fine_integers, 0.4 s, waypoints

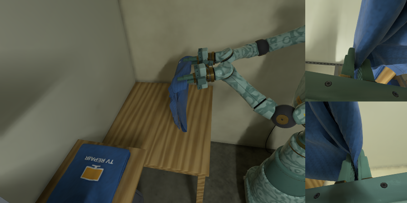R 690 -116 517, 99 -1 -15, 15 0 99, 8. L 692 78 524, 97 20 -14, -14 0 -99, 8. Base. Camera 571 818 1042, 27 -72 -64, -96 -25 -12
69001,-11608,51708,13231,13120,11283,795,69248,7844,52431,-13946,11612,-9788,776,0,0,0

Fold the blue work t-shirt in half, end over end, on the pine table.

72056,-11679,53551,13442,13295,11146,669,72268,7875,54237,-14119,11793,-9623,582,-9,8,1
